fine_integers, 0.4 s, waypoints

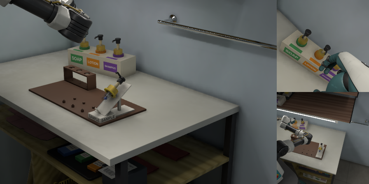R 420 -542 993, 0 0 -100, 57 -82 0, 44, tips 15 17 124, 24 76 125, 6 77 125, -10 40 66, -21 39 60. Base. Camera -1527 -197 1469, 89 -28 -35, -30 -95 0
41975,-54223,99310,29995,9334,-17,4446,1479,1704,12413,2410,7634,12528,646,7666,12482,-978,4010,6615,-2115,3894,5958,0,0,0

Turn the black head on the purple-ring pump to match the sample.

done
